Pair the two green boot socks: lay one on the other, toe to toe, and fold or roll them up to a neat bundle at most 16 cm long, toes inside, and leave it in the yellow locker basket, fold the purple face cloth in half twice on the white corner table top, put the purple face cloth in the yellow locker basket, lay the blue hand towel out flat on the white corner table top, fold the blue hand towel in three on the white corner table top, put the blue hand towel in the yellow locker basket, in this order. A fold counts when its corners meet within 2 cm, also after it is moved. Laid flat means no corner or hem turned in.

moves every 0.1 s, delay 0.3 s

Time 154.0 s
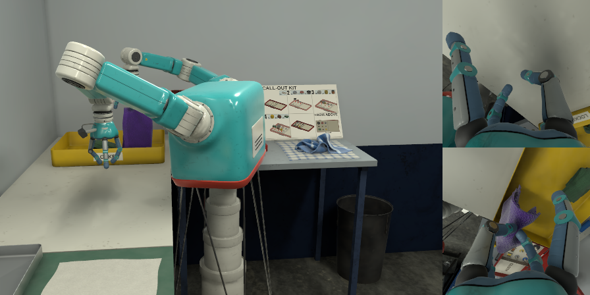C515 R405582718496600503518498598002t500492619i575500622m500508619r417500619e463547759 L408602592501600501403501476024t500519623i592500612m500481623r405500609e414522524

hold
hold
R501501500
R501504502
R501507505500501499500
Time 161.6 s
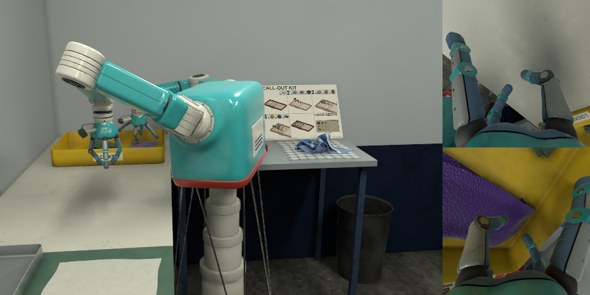C515 R400626776493594534519467593036t500475623i596500608m500525623r407500612e475565767 L408602592501600501403501476024t500519623i592500612m500481623r405500609e414522524

R500491497497500499500i501500499r498500498
R499486494494500499500
R498483491491500499500t500504500i501500499m500496500r494500495e499490499
R497483484490500499500t500505500m500495500r494500495e496491498
R497485478491500499500t500505500m500495500
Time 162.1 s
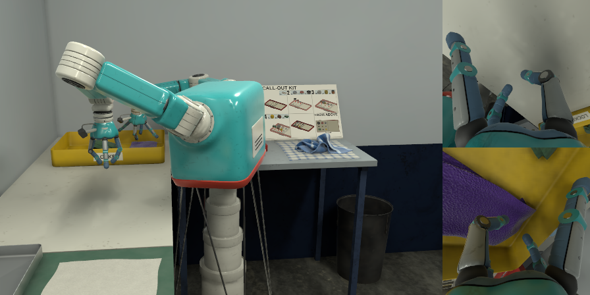C515 R400624775494594533519469593036t500475623i595500610m500525623r409500613e474564767 L408602592501600501403501476024t500519623i592500612m500481623r405500609e414522524

R497489471491500499500t500504499m500495498
R497491467491500499500t500512495i499500500m500483492r501500501
R497493466491500499500t500504498i502500498m500495498r500500499
R497493468492500499500t500508496i499500500m500488495r502500502
R498494475493500499500t500494503i502500498m500508504r498500498
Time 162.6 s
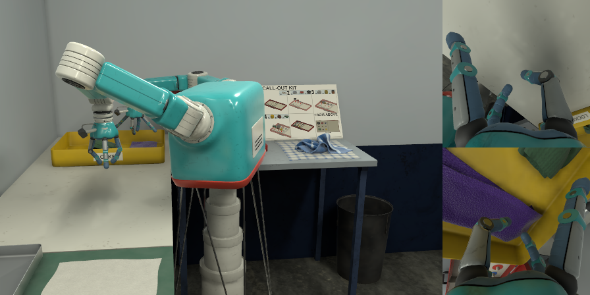C515 R398617765496599516519485597026t500480623i594500610m500520623r404500609e472561766 L408602592501600501403501476024t500519623i592500612m500481623r405500609e414522524

R499496484
R500497492498500500500i502500498r497500497
hold
hold
Ri504500497r497500497
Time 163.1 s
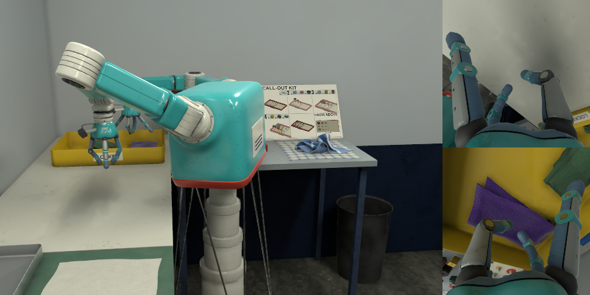C515 R396615750497600504518497598017t500484622i591500613m500514621r406500610e469562764 L408602592501600501403501476024t500519623i592500612m500481623r405500609e414522524

R501499500500499500500
R501500499500495500500
R502502498500490500500i503500497
R504504496500482500500i503500497
R505506494500475500500i503500497
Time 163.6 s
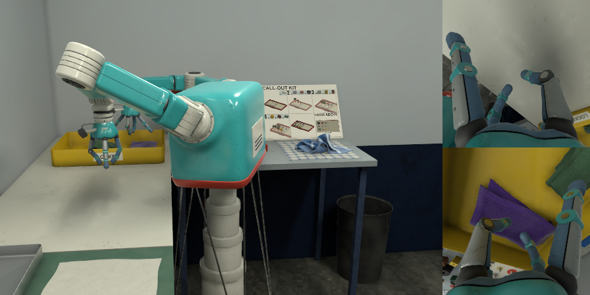C515 R396614749498600502517498599024t500481623i593500612m500519623r406500611e468562764 L408602592501600501403501476024t500519623i592500612m500481623r405500609e414522524

R505507493500470500500i502500498
R506507493500469499500
R506507492500468499500
R506507492499468499500i502500498
R506508492499468499500i504500496
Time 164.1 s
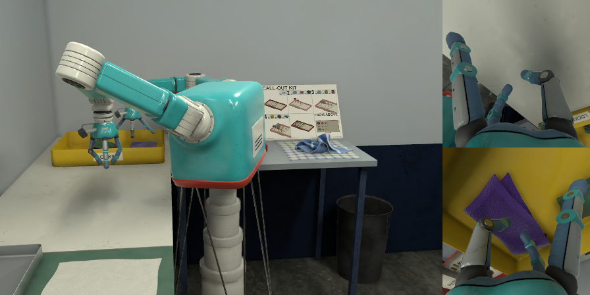C515 R398618747497600501475498597024t500481623i593500612m500519623r406500610e469563765 L408602592501600501403501476024t500519623i592500612m500481623r405500609e414522524

R505508493500468499500
R505508493500469500500
R505510494500471500500
R504513496500482500500
R502516498
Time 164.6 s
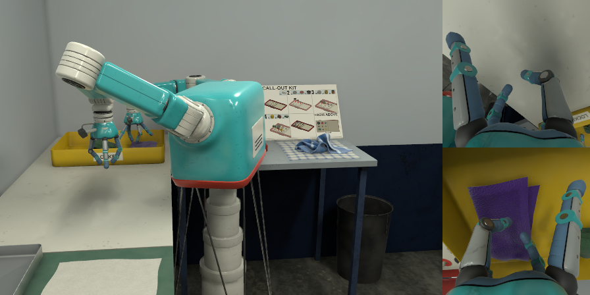C515 R401623743499600500425499566024t500481623i592500612m500519623r406500610e470565765 L408602592501600501403501476024t500519623i592500612m500481623r405500609e414522524

R501517499
R501517499
R500513499
R500508500
hold
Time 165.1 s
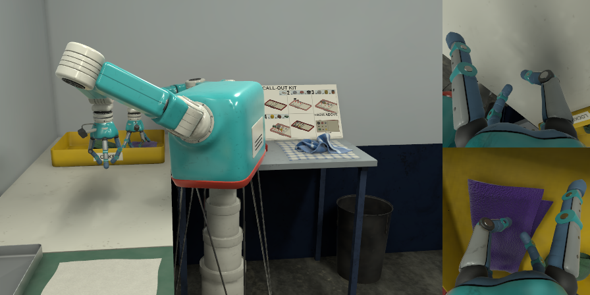C515 R402632741500600500413500549024t500481623i592500612m500519623r406500610e470569765 L408602592501600501403501476024t500519623i592500612m500481623r405500609e414522524

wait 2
R501499500
R501501500
R501502500
R501502500
R501502500
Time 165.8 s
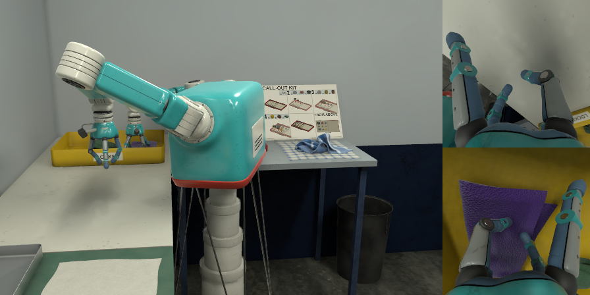C515 R402635741500600500413500549024t500481623i592500612m500519623r406500610e470571765 L408602592501600501403501476024t500519623i592500612m500481623r405500609e414522524

hold
Rm500500501
R501501500
hold
R501502500
Rt500505500m500495500r498500498
hold
Rt500505500
Rt500505500m500495500
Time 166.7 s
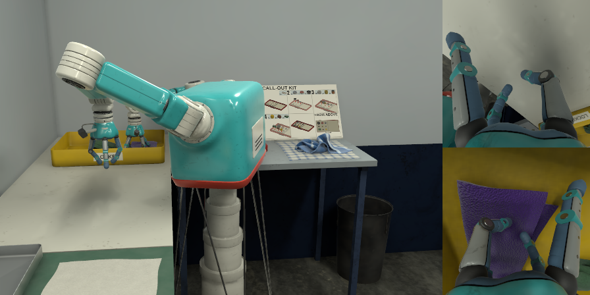C515 R402636741499600500413499549023t500481623i592500612m500518623r406500610e470572765 L408602592501600501403501476024t500519623i592500612m500481623r405500609e414522524

Rt500505500m500496500
R501501500t500505500m500496500
Rt500505500m500495500
Rt500505500
Rt500505500m500495500
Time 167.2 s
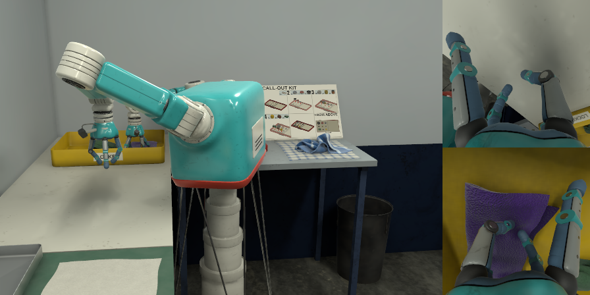C515 R402636741499600500413499549010t500488623i592500612m500512623r406500611e470572765 L408602592501600501403501476024t500519623i592500612m500481623r405500609e414522524

R501502500t500506500m500495500
Rt500502499m500494499
R501502500t500502499m500495500
R501502500t500515491i503500498m500481488r499500499
Rt500525482i501500500m500468472r501500501
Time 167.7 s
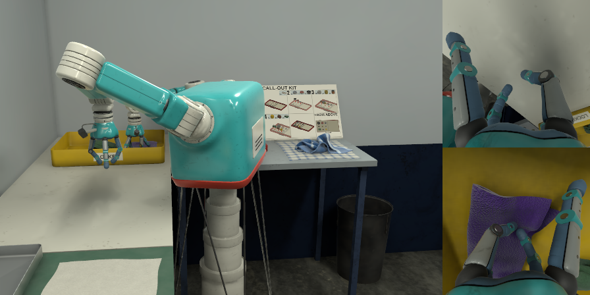C515 R402636741499600500413499549002t500493624i592500612m500509624r406500611e470572765 L408602592501600501403501476024t500519623i592500612m500481623r405500609e414522524

Rt500530474i497500502m500462458r504500503
Ri494500504m500463460r505500504
Ri494500504r506500504
Ri497500502r506500504
hold
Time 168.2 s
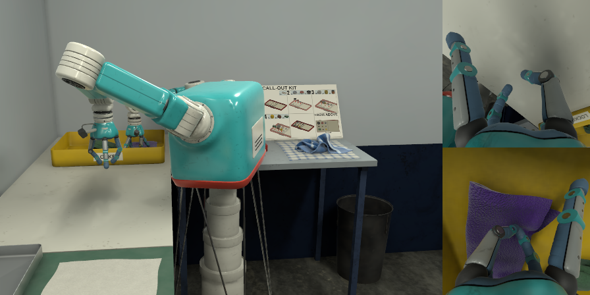C515 R402636741499600500413499549000t500498622i592500612m500504623r408500612e470572765 L408602592501600501403501476024t500519623i592500612m500481623r405500609e414522524

Ri501500499r505500503
Rr505500503
R501499499r505500503
R501497499r504500502
R500494500500500499500
R499491500r502500501
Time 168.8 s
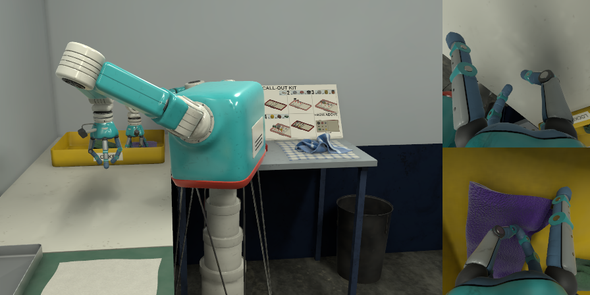C515 R402636741499600500413499549000t500498622i581500620m500504623r418500619e470572765 L408602592501600501403501476024t500519623i592500612m500481623r405500609e414522524

R497490501r503500501
R496491502
R496494503
R497496502r502500501
R498497501
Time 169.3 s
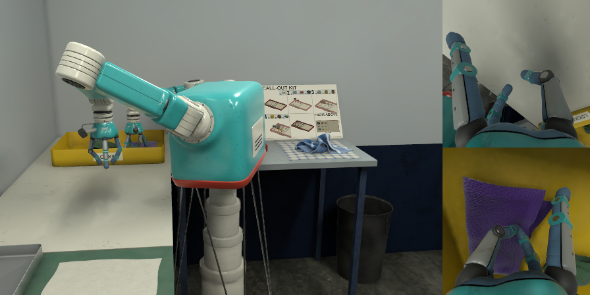C515 R401633742500600500413500549000t500498622i581500620m500504623r423500621e469570764 L408602592501600501403501476024t500519623i592500612m500481623r405500609e414522524

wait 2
Rt500523481i501500499m500468469r505500502
Rt500517487i499500500m500475479r506500502
R501497500t500514489i501500499m500479482r503500501
R501493500t500503494i511500493m500490491r490500495
R501488499t500490500i517500488m500506499r479500489
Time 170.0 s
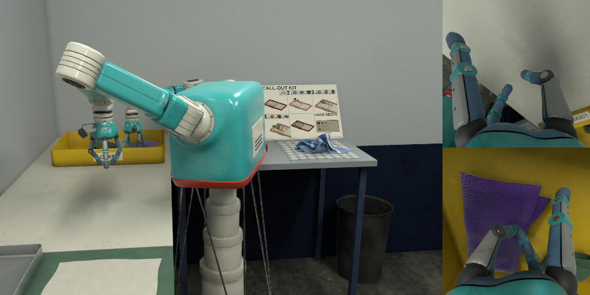C515 R399632742500600500413500549000t500498622i580500621m500504623r425500622e468570764 L408602592501600501403501476024t500519623i592500612m500481623r405500609e414522524

R501485497t500480501i515500490m500518502r483500491
R500485495500506500500t500482502r489500493
R500488492501517500500m500513502r492500494
R500492489501523500500t500496501i504500497r492500494
R500495488501524501500t500500501i504500496m500501500
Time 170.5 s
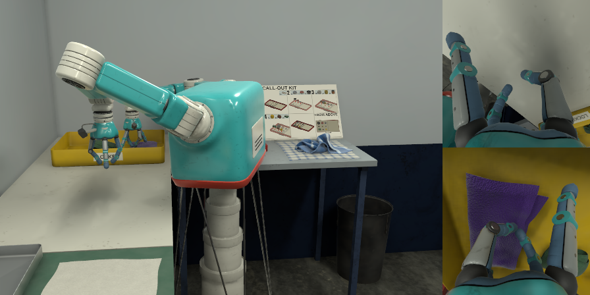C515 R400628742500600500413500549006t500489621i588500615m500509621r413500616e468568764 L408602592501600501403501476024t500519623i592500612m500481623r405500609e414522524

R500495487502524501500m500499500
R500495487502524501500t500502500i503500497
R500496487501523501500i502500498
R500496488501523501500i502500498m500499500
R500496488501523501500t500501500
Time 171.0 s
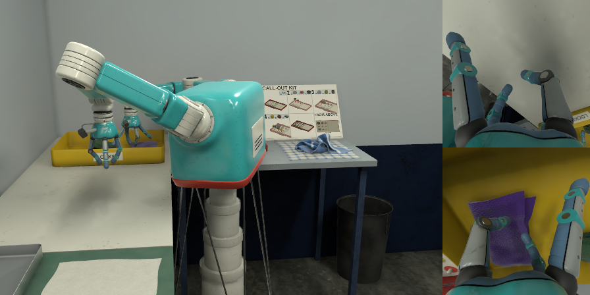C515 R399624736499600502438498578030t500478623i593500611m500522623r405500610e466567763 L408602592501600501403501476024t500519623i592500612m500481623r405500609e414522524

R500496488501522500500i502500498
R501496490501519500500t500501500i502500498m500499500
R501497493501513500500i504500496
R501498496501507500500
hold
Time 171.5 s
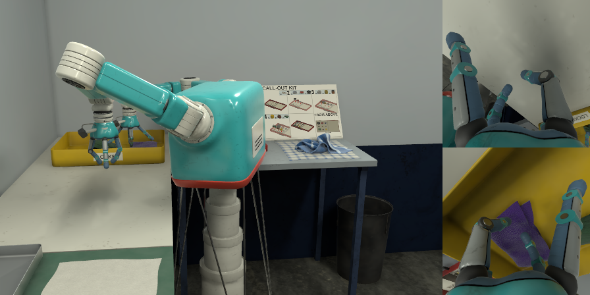C515 R399623730499600505476495597027t500480623i592500612m500520623r405500610e463567761 L408602592501600501403501476024t500519623i592500612m500481623r405500609e414522524

hold
hold
R500502500
R500507500500500501500
R501513500
R501518501
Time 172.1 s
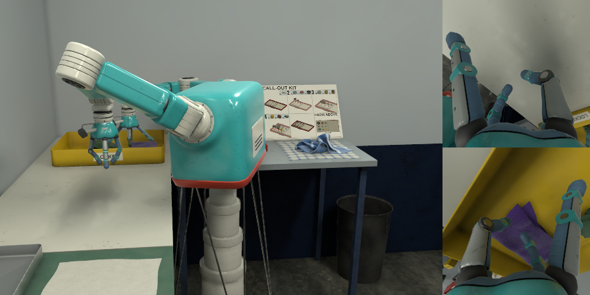C515 R399622728500600506489494599025t500481623i592500612m500519623r405500610e462567760 L408602592501600501403501476024t500519623i592500612m500481623r405500609e414522524

R501521500
R500520500
R500515500
R501509500
R501503500
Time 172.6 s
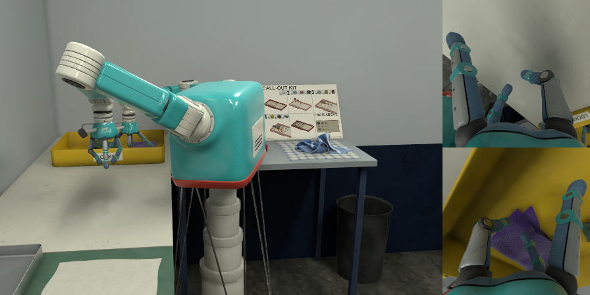C515 R399630728499600506489494599025t500481623i592500612m500519623r405500610e462571760 L408602592501600501403501476024t500519623i592500612m500481623r405500609e414522524

R501500500
hold
hold
hold
R501500500
R501501500
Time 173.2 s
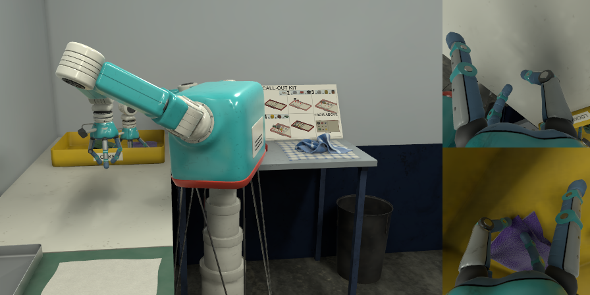C515 R398635728499600506488494599025t500481623i592500612m500519623r405500610e462573760 L408602592501600501403501475024t500519623i592500612m500481623r405500609e414522524

R501502500
R501503500499500500500
R501503500
hold
hold
hold
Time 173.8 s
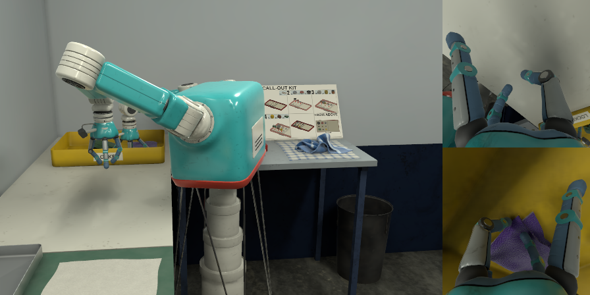C515 R398636728499600506488494599025t500481623i592500612m500519623r405500610e462574760 L408602592501600501403501476024t500519623i592500612m500481623r405500609e414522524

R501502499
Rt500504500m500497501
Rt500505500m500496501
Rt500505500
Rt500505500m500496500
Rt500505500m500496501
Rt500505500m500496501
Rt500505500
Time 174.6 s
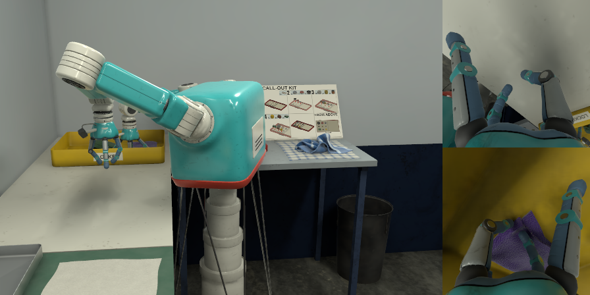C515 R398636729499600506489494599015t500486623i592500612m500514622r405500610e462574760 L408602592501600501403501476024t500519623i592500612m500481623r405500609e414522524

Rt500506500m500502501
Rt500506499m500503500
Rt500506499
R501502500t500507499
hold
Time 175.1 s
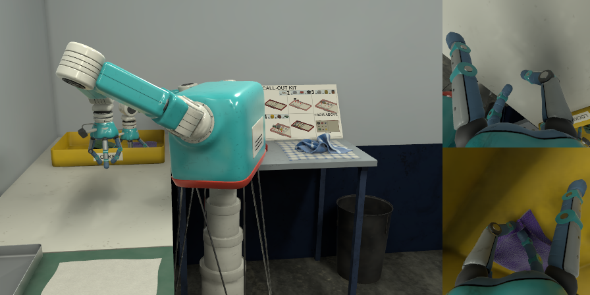C515 R398636728499600506489494599007t500491624i592500612m500512623r405500610e462574760 L408602592501600501403501476024t500519623i592500612m500481623r405500609e414522524

Rt500507496m500493497r499500499
Rt500518487i502500498m500476486r501500501
Rt500526477i499500501m500464471r504500503
R501502500t500528474i497500503m500462466r506500505
Rt500527475i496500503r506500505
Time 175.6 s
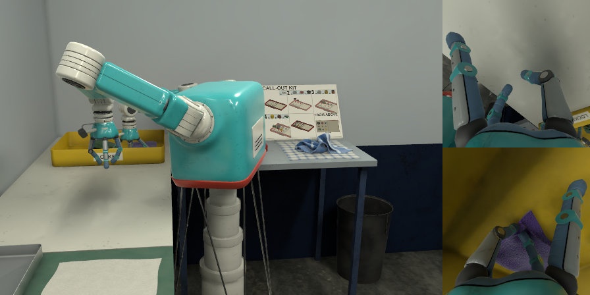C515 R398636728499600505488494599003t500497623i592500612m500514622r405500610e462574760 L408602592501600501403501476024t500519623i592500612m500481623r405500609e414522524

Ri496500503m500463467r505500504
Ri496500503r505500504
Ri496500502r504500503
Ri498500502
hold
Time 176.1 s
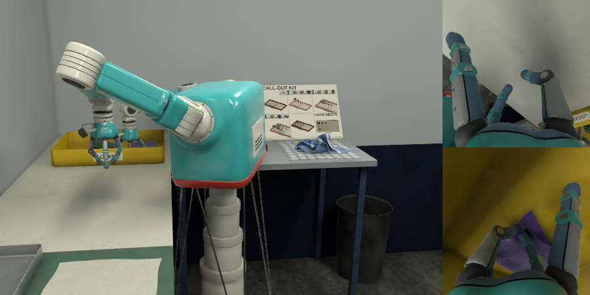C515 R398637728499600505488494599000t500498622i588500616m500512621r411500615e462574760 L408602592501600501403501476024t500519623i592500612m500481623r405500609e414522524

R501501500i496500502r502500501
R500498501i496500502
R499495501498500499500
R497491503496500499500i497500502r502500501
R494488504496500500500i496500502r504500502
R492489505
R491493506499500500500i499500500r504500502
